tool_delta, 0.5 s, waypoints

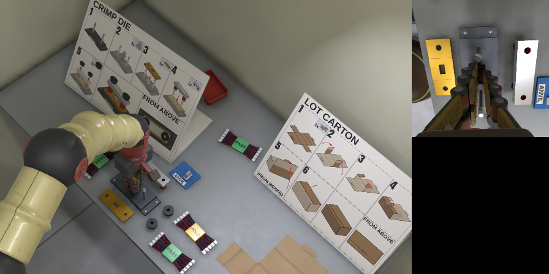R -94 1659 838, 0 100 0, 71 0 70, 7. Base. Camera 2489, 5 86 51, 100 -6 0

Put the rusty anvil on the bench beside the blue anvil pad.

R480536470501500543493
